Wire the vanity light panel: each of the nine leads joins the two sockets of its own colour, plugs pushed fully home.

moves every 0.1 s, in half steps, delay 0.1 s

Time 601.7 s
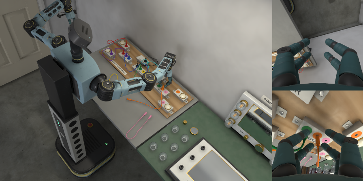C552 R576859546494596473598500480033t519476631i519525631m481518630r481482630e539796496 L400820652513599505461500592033t519525631i519475631m481475631r481524631e344788594

Rr500496501
hold
hold
Rr500499500
hold
hold
R498500496
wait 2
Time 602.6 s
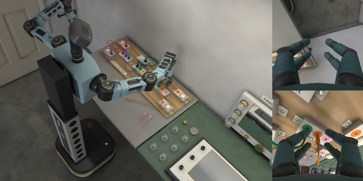C552 R576858545494596473598500480033t519476631i519525631m481524631r481476631e539795495 L400820652513599505461500592033t519525631i519475631m481475631r481524631e344788594

hold
Rm500491501r500509501
Rm500484496r500518495
Rm500483495r500518494
Rm500483493r500518493
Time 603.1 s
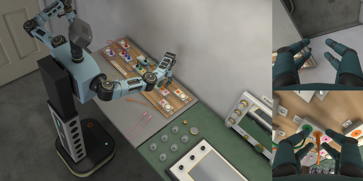C552 R576858545494596473598500480033t519476631i519525631m481512629r481489629e539795495 L400820652513599505461500592033t519525631i519475631m481475631r481524631e344788594

Rm500485494r500514494
Rm500485493r500515493
Rm500485492r500515492
Rm500485492
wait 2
R500502498
R498504500
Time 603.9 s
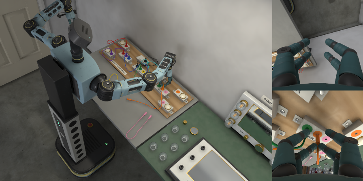C552 R576858545494596473598500480033t519476631i519525631m481509628r481492628e539795495 L400820652513599505461500592033t519525631i519475631m481475631r481524631e344788594

R498512500
R498520498
R500526496
R502530496
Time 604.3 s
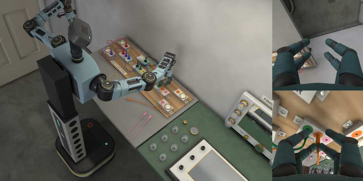C552 R575859546494596473598500480033t519476631i519525631m481509628r481492627e538796496 L400820652513599505461500592033t519525631i519475631m481475631r481524631e344788594

R504534496
R502530496
R500530496
R502530496
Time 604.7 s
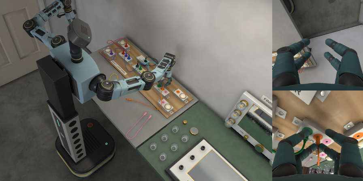C552 R575861546494596472598500480033t519476631i519525631m481509626r481492626e537797498 L400820652513599505461500592033t519525631i519475631m481475631r481524631e344788594

R502530496
hold
hold
R502512496
